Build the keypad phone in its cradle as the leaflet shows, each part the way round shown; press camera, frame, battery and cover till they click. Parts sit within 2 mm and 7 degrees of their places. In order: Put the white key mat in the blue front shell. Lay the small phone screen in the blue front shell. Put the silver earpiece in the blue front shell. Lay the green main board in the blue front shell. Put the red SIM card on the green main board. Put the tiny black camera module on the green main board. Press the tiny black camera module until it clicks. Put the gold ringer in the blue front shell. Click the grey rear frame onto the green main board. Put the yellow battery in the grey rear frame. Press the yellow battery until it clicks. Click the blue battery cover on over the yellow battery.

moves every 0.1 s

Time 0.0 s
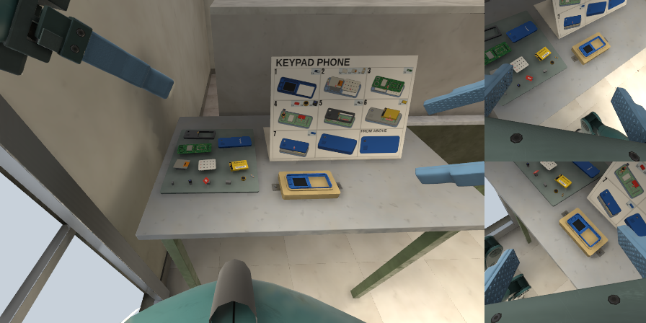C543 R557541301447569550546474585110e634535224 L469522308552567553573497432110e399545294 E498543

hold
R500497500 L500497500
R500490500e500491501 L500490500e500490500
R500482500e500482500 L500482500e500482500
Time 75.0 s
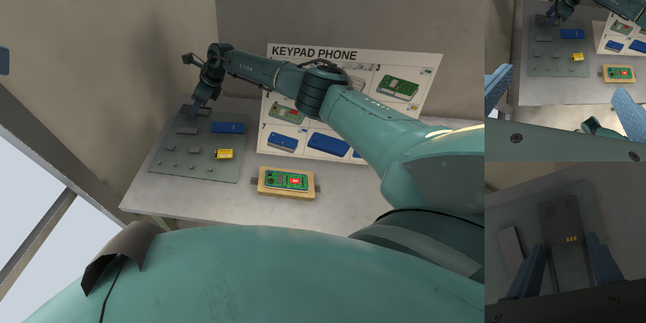C552 R461609391451587510520500598045e543555333 L443518292527567569594497465110e382541253 E475552

R521487461
R524494455
R525498454499499500500
R527501453499498500500
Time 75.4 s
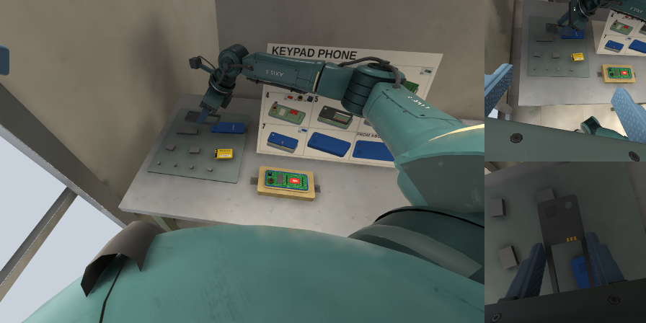C552 R471605373451587510519499598045e565554333 L443518292527567569594497465110e382541253 E475552

R528501454
R530501457
R533500458499498500500
R536501460
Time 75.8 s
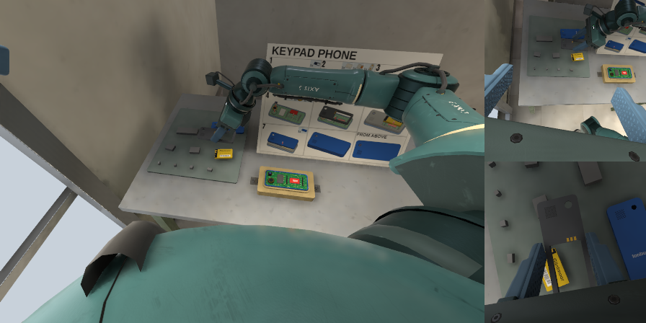C552 R484606354450586509517499598045e584554327 L443518292527567569594497465110e382541253 E475552

R538501464
R540501466500499499500
R542500469500498499500
R544500472
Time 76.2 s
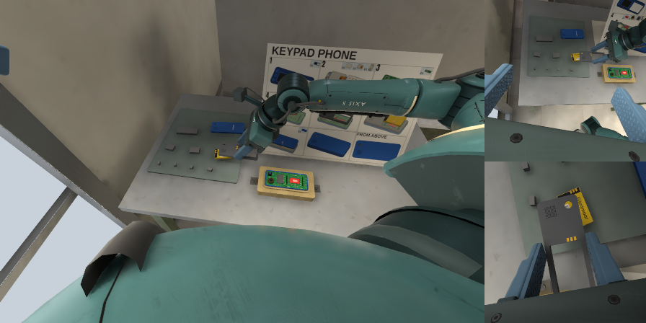C552 R502606339451587509516499599045e602550316 L443518292527567569594497465110e382541253 E475552

R545501473499499500500
R545502475
R544503476500499500500
R539505479
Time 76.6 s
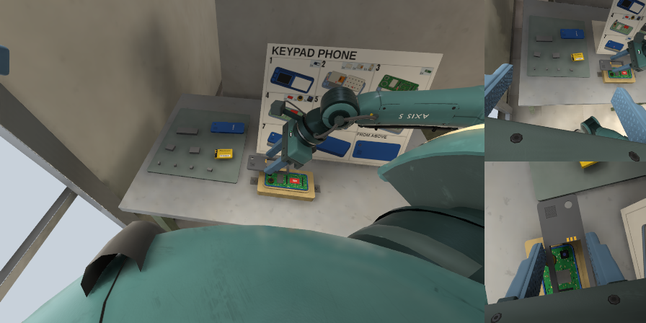C552 R521606327450586508515500599045e618541299 L443518292527567569594497465110e382541253 E475552

R531508483
R521510489
R511510495
R504508498
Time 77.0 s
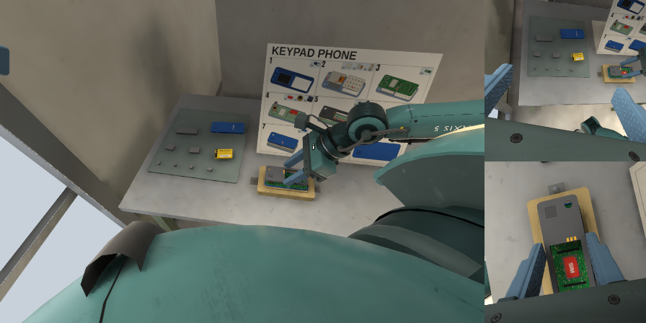C552 R531610322450586507514500599045e622535290 L443518292527567569594497465110e382541253 E475552

R501505500500500499500
hold
hold
hold
R500502499
